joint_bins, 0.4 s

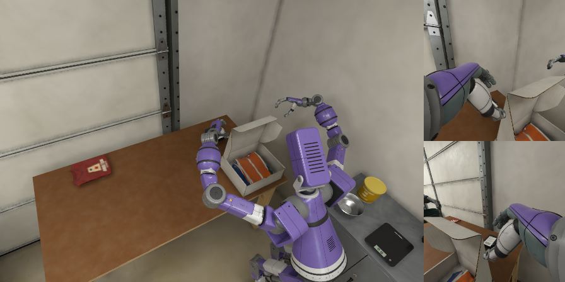R joints 122 67 -64 64 128 -69 -6, 587 -365 425, 14 69 -71, 92 17 35, 66, tips 15 6 124, 21 87 125, 4 87 125, -12 88 122. L joints 134 44 -87 79 126 -41 13, 629 66 425, 1 -70 -71, -87 34 -35, 67, tips 15 -6 124, 21 -87 125, 4 -88 125, -13 -88 121. Torso joints 406. Base. Camera -147 821 1390, 54 -46 -70, -59 -80 8

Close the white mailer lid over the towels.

108 133 128 142 132 147 126 178 128 128 128 128 128 128 128 128 128 128 128 128 118 127 122 134 121 142 134 178 128 128 128 128 128 128 128 128 128 128 128 128 128 128 128 128
